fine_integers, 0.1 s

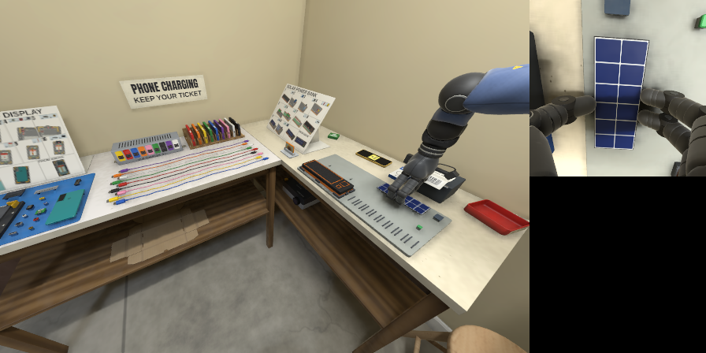R 769 -251 24, 0 0 -100, -79 61 0, 54, tips 0 -39 163, 15 37 165, -15 38 165. Camera 136 28 476, 74 31 -60, 38 -92 -1
76890,-25119,2366,-13782,28227,-18,5405,0,-3905,16311,1517,3730,16468,-1517,3770,16486

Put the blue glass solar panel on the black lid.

76902,-25024,2214,-13784,28226,-17,5063,0,-3964,16332,1517,3536,16168,-1517,3323,15985
